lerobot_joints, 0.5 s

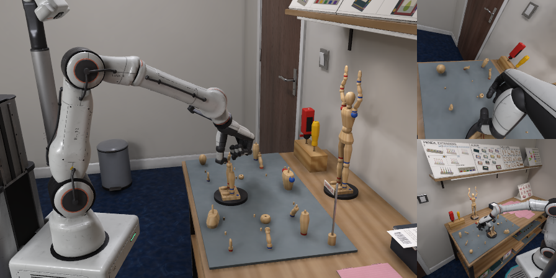R joints -36 7 110 16 39 -46, 473 395 104, -9 1 -100, 57 82 -4, 17, tips 25 40 155, 24 93 157, 9 62 105, -14 57 94, -30 55 85. Torso joints 383. Camera 626 -925 697, -16 92 -35, 99 16 -3
{"j1.pos": -35.7, "j2.pos": 6.6, "j3.pos": 110.4, "j4.pos": 16.2, "j5.pos": 39.1, "j6.pos": -46.1, "grip.pos": 12, "thumb_x.pos": 24.5, "thumb_y.pos": 39.7, "thumb_z.pos": 155.1, "index_x.pos": 24.2, "index_y.pos": 93.2, "index_z.pos": 156.6, "middle_x.pos": 9.1, "middle_y.pos": 62.0, "middle_z.pos": 105.0, "ring_x.pos": -14.3, "ring_y.pos": 57.4, "ring_z.pos": 93.7, "little_x.pos": -30.0, "little_y.pos": 55.0, "little_z.pos": 84.6, "t1.pos": 382.7}

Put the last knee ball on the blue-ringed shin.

{"j1.pos": -38.1, "j2.pos": 18.4, "j3.pos": 103.7, "j4.pos": 24.6, "j5.pos": 31.4, "j6.pos": -56.9, "grip.pos": 12, "thumb_x.pos": 24.6, "thumb_y.pos": 39.8, "thumb_z.pos": 155.1, "index_x.pos": 24.7, "index_y.pos": 92.7, "index_z.pos": 156.3, "middle_x.pos": 9.1, "middle_y.pos": 62.1, "middle_z.pos": 104.7, "ring_x.pos": -14.6, "ring_y.pos": 57.6, "ring_z.pos": 93.5, "little_x.pos": -29.5, "little_y.pos": 55.0, "little_z.pos": 84.5, "t1.pos": 382.7}
